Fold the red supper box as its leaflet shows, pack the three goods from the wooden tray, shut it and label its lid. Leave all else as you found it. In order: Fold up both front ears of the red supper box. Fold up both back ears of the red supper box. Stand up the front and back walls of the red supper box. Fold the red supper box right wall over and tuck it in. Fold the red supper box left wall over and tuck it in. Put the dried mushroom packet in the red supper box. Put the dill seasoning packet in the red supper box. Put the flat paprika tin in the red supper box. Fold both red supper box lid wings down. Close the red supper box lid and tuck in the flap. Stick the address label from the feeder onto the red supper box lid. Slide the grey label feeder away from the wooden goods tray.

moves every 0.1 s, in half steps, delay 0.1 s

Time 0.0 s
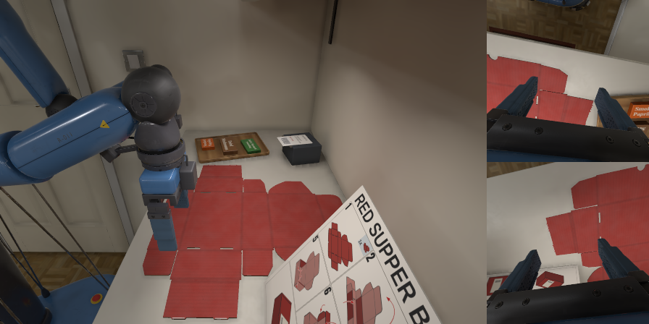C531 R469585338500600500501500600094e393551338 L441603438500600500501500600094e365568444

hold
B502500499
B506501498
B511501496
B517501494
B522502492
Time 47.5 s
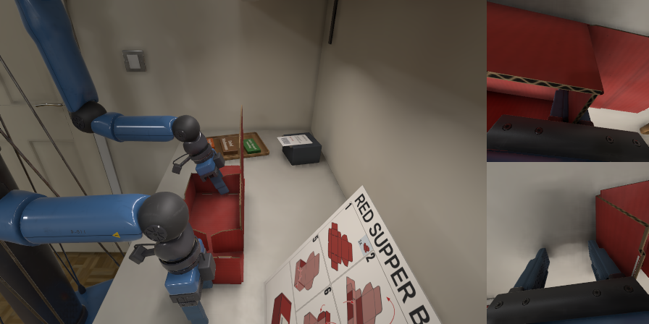C531 R479628329518598500501500600064e389570335 L485627419542591499502500600006e384573442

R500502512
R500494512
R500486512504500502500
R502482514518500502500
R502482518532500500500
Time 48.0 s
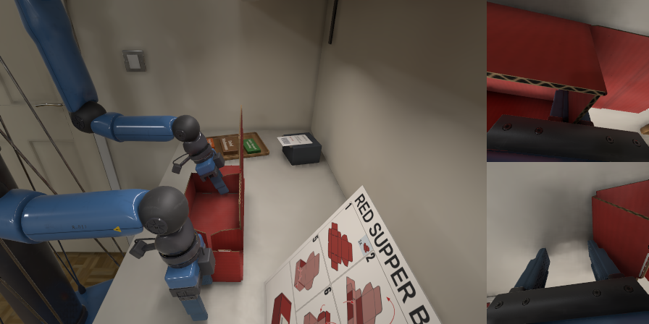C531 R479626330518598499502500600064e389570336 L485627419542591499502500600007e384573442

R504482522538500496500
R504480530540500492500
R502478544540502492500
R502480556538502492500
R502486566536502492500
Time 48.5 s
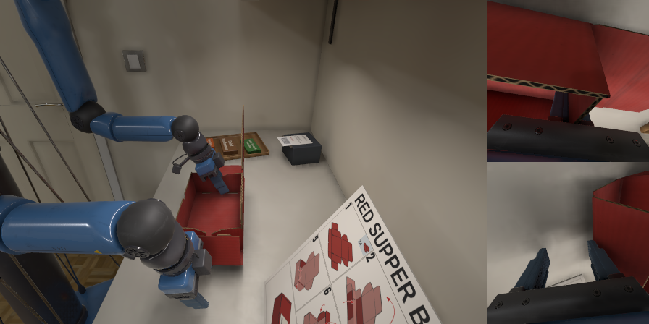C531 R479620334523593530502469595063e388570333 L485627419543590499502500600007e383573442

R502490570534504492500
R504474554528504492500
R502462540524504492500
R504464540516506492500
R504472548506506492500
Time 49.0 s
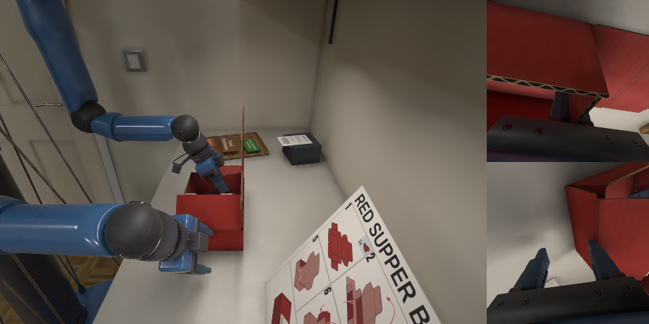C531 R479613350531578554501443582065e383571334 L485627419543590498502501600007e383573442

R504484552488504494500
R502492552474504494500
R502498542472504494500
R504504530476502494500
R504506524480502496500
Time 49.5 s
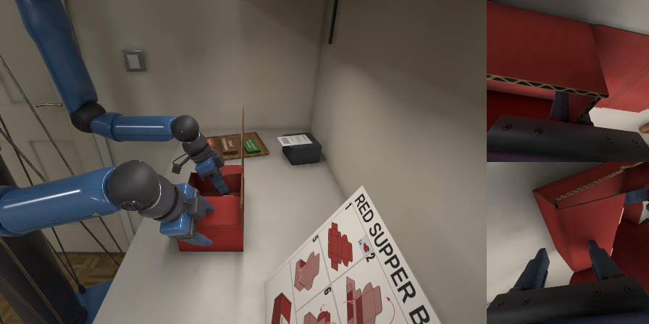C531 R479608362539582542501454589065e378572337 L485627419543590499502500600007e383573442

R504508522480502496500
R504514516476502496500
R502520508474500498500
R502522502474500500500
R504522500472500500500
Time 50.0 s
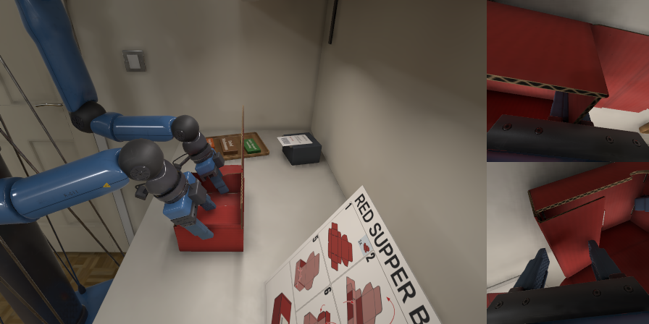C531 R479611367542588523501474597065e377572340 L485627419543590499502500600007e383573442

R504532492468500500500
R502540486468500500500
R502528490478500500500
hold
hold
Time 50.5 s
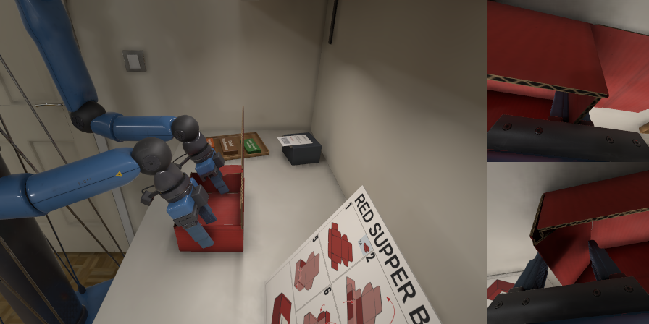C531 R479618365543591500501500600065e379572342 L485627419543590499502500600007e383573442

hold
R508514494500500500460
R514526490500500500460
R516530488500500500460
R516528488
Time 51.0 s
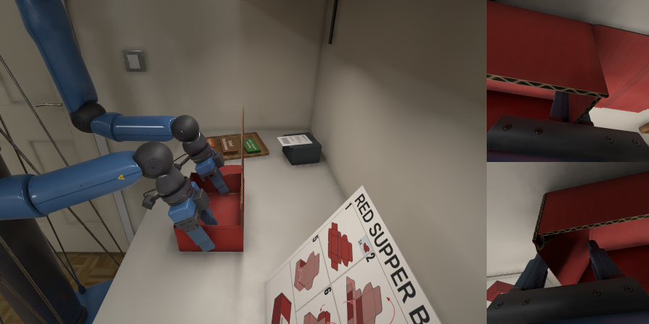C531 R480620364543590499501500600065e379572342 L485627419543590499502500600007e383573442

R510518492500500500460
R506508494500500500466
R504504494
hold
R502510502
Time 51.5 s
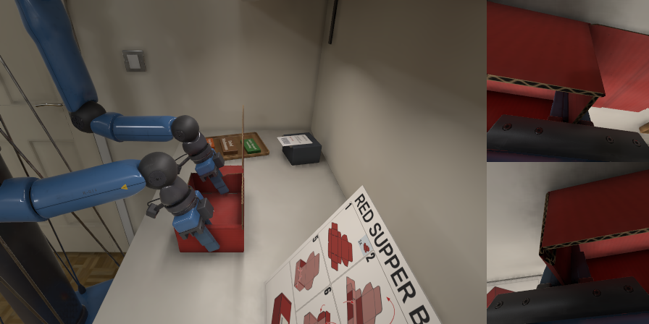C531 R482624362543590500501499600015e380572342 L485627419543590499502500600006e383573442

R502518502
R502528502
R502538502
R502540504
R502542504
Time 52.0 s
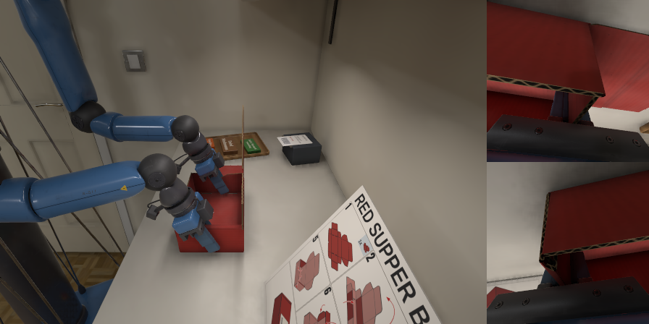C531 R482625362544590499502500600014e380572342 L485627419543590499502500600006e384573442

R502540504
hold
R504522504
R504512504
R504508506
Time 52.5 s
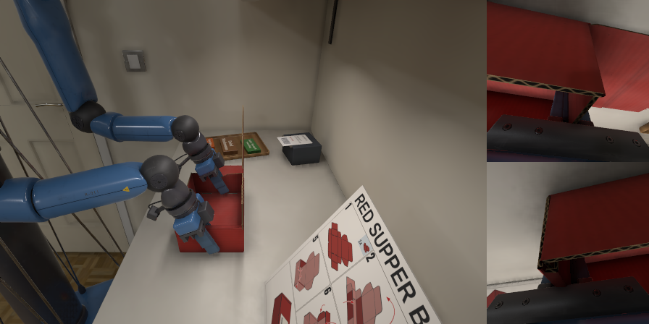C531 R482626362542591499502500600014e381572342 L485627419543590499502500600006e384573442

hold
R504508506500500498500
hold
hold
L504502502
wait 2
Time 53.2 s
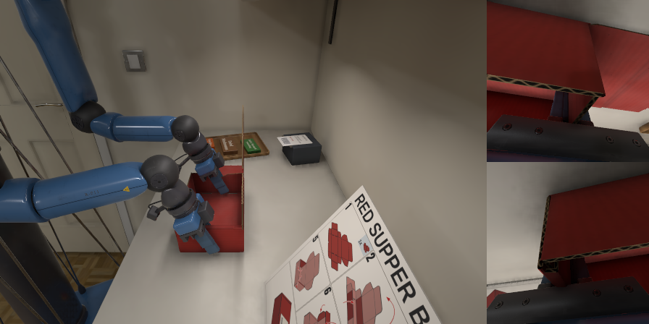C531 R482626362542591499502500600013e381572342 L485627419543590499501500600006e383573442

hold
hold
L502500500500500500500
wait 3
L502500500500500500540
L502500500500500500540
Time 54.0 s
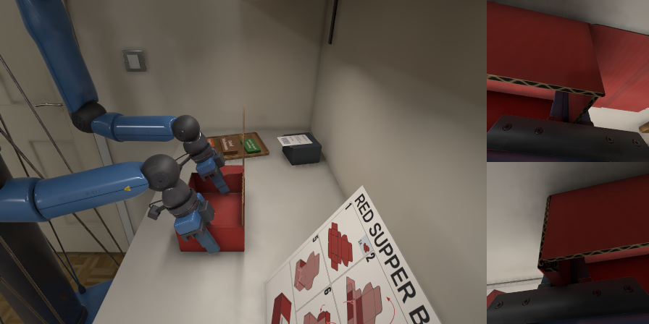C531 R482626362542591499502500600013e381572342 L485627420543590499501500600006e383573442

L502500500500500500540
L500502500500500500540
L500502500500500500537
hold
hold
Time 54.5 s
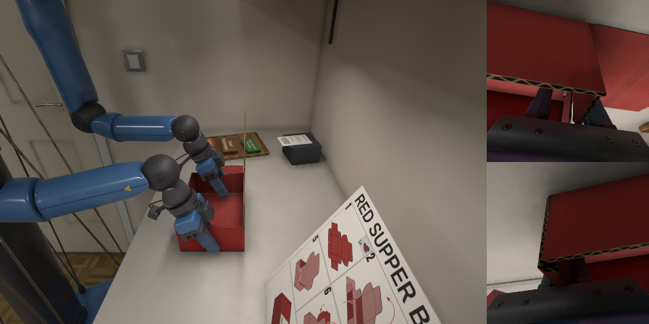C531 R482626362542591499502500600013e381572342 L485626419543590499501500600052e383573442

hold
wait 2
L500498500
L492478500
L484452500500500502500
R502504502 L480428506
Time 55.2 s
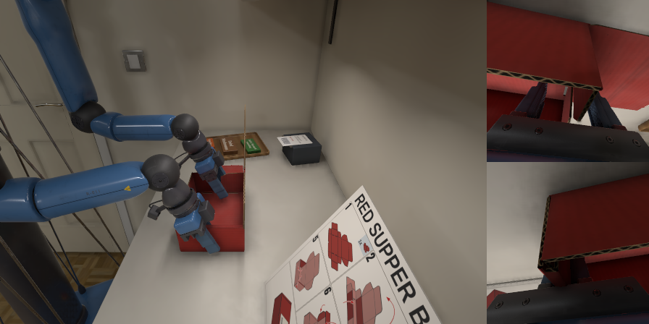C531 R482626362542591499502500600013e381572342 L484624419543590499501500600065e383573442

R502498498 L480416516500500504500
R502498482 L486434544500500510500
R502498462 L492464572500500516500
R500500448 L498498588500500520500
R500500442 L502524594500500522500
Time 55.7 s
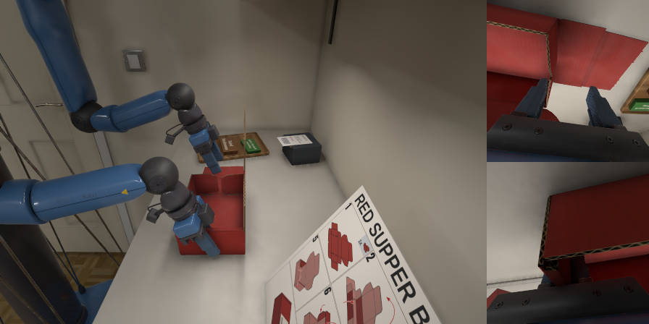C531 R482626359542591500502500600013e380572341 L480607429536593499502500600065e383573443

R500500440 L504540594502500522500
R500500442 L504544586502500520500
R500500450 L502546556500500514500
R500502460 L500544526500498508500
R500506476 L498528510
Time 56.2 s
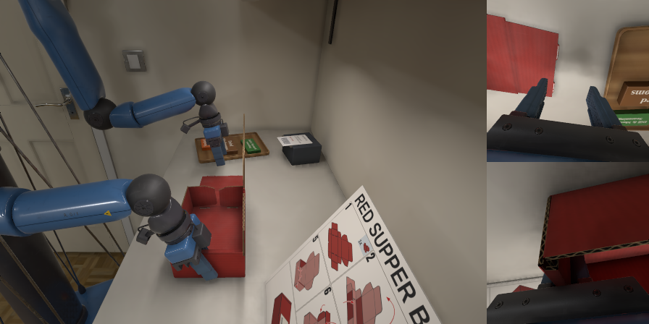C531 R482626343542591500501500600013e378572338 L481617451519598499502501600065e391572446

R500510492 L498508502502500500500
R500510498
L502500498
hold
hold
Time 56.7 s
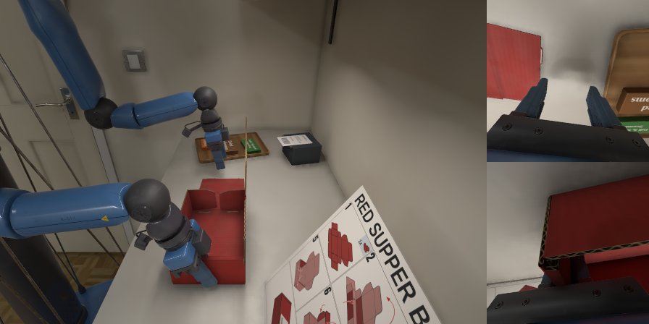C531 R482626340541591499502500600013e378572338 L481621452518598500502500600065e391572446

L504518500
L508534500
L508536500
L504528500
L500516496
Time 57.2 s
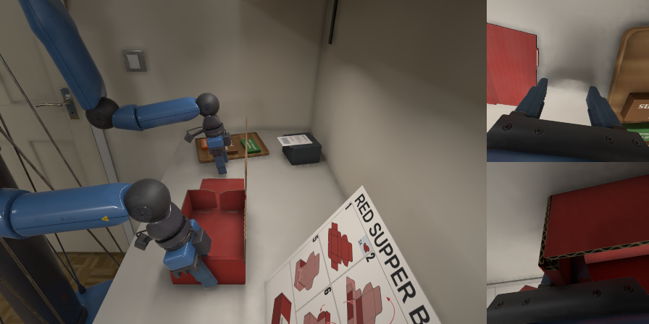C531 R482626340541591499502500600013e378572338 L482627452517598500502500600065e392572446

L500504490
L500500482
L500500478
L500500484
L500498492
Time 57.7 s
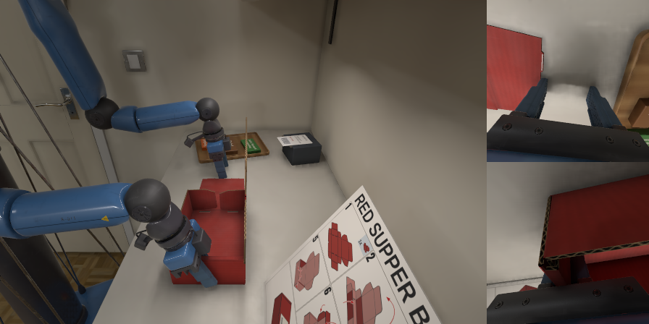C531 R482626340541591499502500600013e378572338 L482629449518598500501500600064e392572446

L500488494
L500478492496500500500
L502476488484500498500
L502478484470500496500
L500478478462500496500
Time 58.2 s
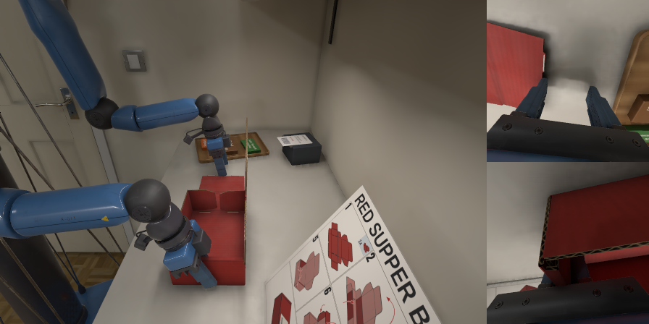C531 R482626340541591499502500600013e378572338 L482625448518598496501504600064e392572446

L500480472460500496500
L500482464464500496500
L500482454470500496500
L498488446478500498500
L500492446486500498500
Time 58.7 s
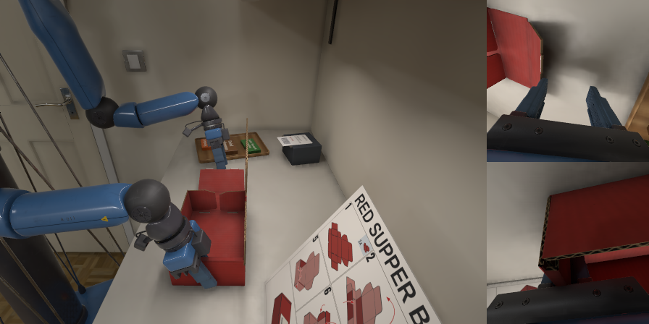C531 R482626340541591499502500600013e378572338 L482619441521591465502535594064e391572448

L502498450
L502508460500500500500
L500522476508500502500
L500534490518502504500
L502530498524502502500
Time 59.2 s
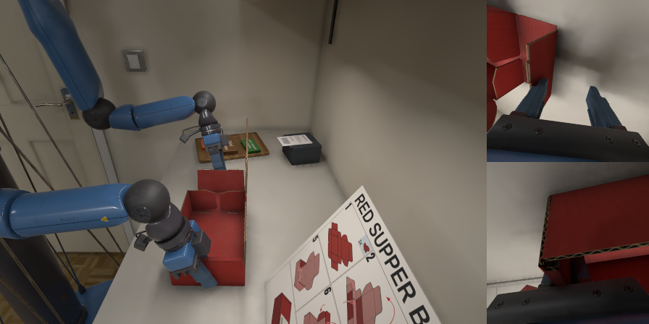C531 R482626340541591499502500600013e378572338 L482620431522590463501538592064e390572446

L502520500526500502500
L500518502526500502500
L502516504526500502500
L502516504530500504500
L502516500532500504500
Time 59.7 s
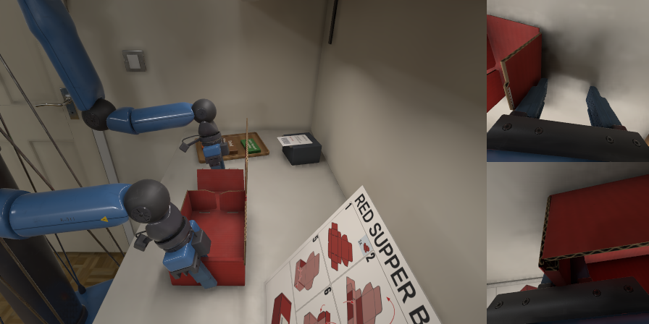C531 R482626340541591499502500600013e378572338 L481626431519597484502516599064e390572444

L502510492522500502500
L502504486
L502502488
hold
L502494492
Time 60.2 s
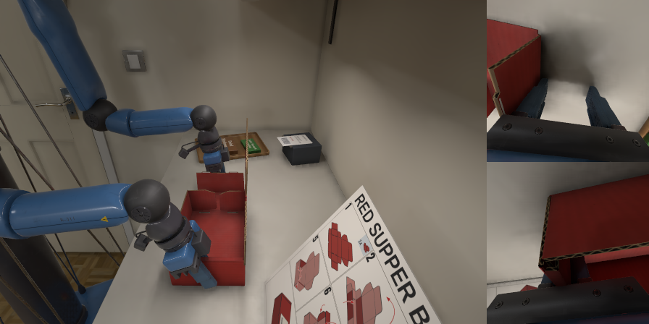C531 R482626340541591499502500600013e378572338 L482628430518598500501500600063e392572442

L500486494498500500500
L502482492486500500500
L502482488470500500500
L500480482464500496500
L500478474462498492500
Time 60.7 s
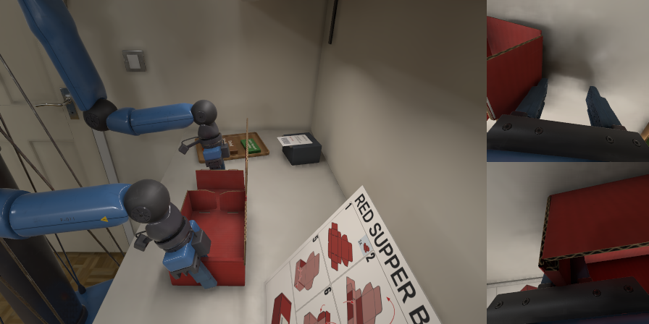C531 R482626340541591499502500600013e378572338 L482624428518598489502511599064e392572443

L500478462462498492500
L500478450462498492500
L500480440464496492500
L502478440466496492500
L502470450470496492500
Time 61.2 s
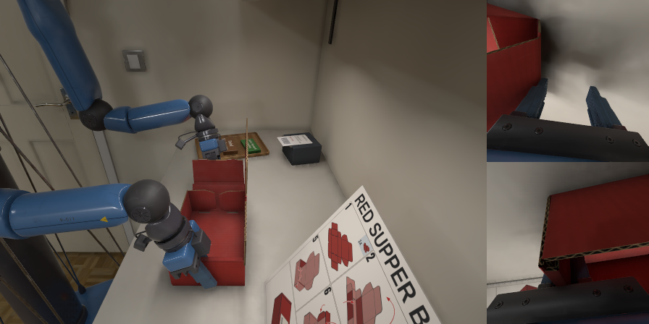C531 R482626340541591499502500600013e378572338 L481618418525587457501544590064e387573445

L502462460476494492500
L502464458484494492500
L500470450494496492500
L500482446512496492500
L500490450526496492500
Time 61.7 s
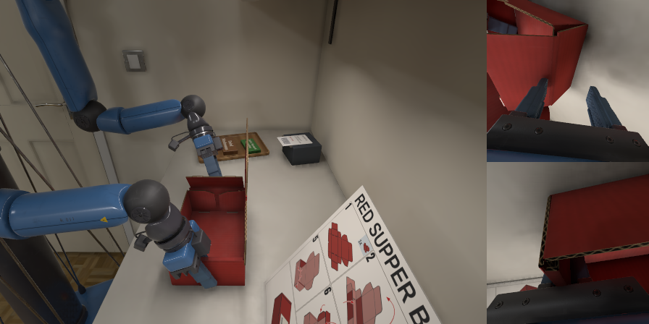C531 R482626340541591499502500600013e378572338 L481610405533576444501559581065e383573444

L502496458528496494500
L502502468522496494500
L502506474520498496500
L500508478522500496500
L500514484524500496500
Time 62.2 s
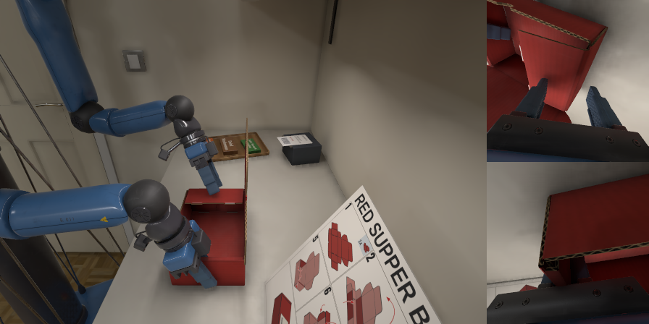C531 R482626340541591499502500600013e378572338 L481608395540584463501539592065e383573442

L500518492526498498500
L502520498528498498500
L502522500528500498500
L502532506532500500500
L502538512532500500500
